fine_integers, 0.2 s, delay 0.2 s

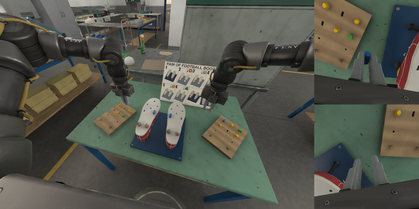R 559 -194 175, 0 0 -100, -40 -91 0, 21. L 540 263 172, 0 0 -100, -23 -97 0, 11. Base. Camera 130 13 593, 70 12 -71, 16 -99 0
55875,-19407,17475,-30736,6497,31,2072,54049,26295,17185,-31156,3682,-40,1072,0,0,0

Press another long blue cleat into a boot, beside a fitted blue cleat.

59168,-28927,13957,-30039,9288,33,2072,51313,17997,19490,-31368,1962,8,0,1,2,-1
